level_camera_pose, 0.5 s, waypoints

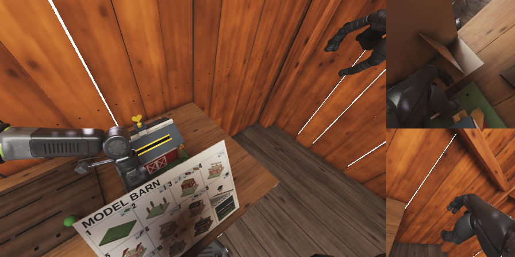R 341 140 353, -12 86 49, -20 -50 84, 51, tips 15 14 124, 24 80 125, 6 80 125, -10 40 66, -22 39 60. L -193 534 196, -14 97 22, -50 -26 82, 44, tips 15 -17 124, 24 -76 125, 6 -76 125, -10 -40 66, -22 -39 60. Base. Head -4 46. Camera 1431, 0 73 68, 100 0 0
R585535338488586549480450584051t500500500i500500500m500500500r500500500l500500500 L452633299486597522450474582044t500500500i500500500m500500500r500500500l500500500 B500500500 E500500

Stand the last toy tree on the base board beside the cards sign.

Rl500501499 L417630281482597516499483599043t500501501m500501500
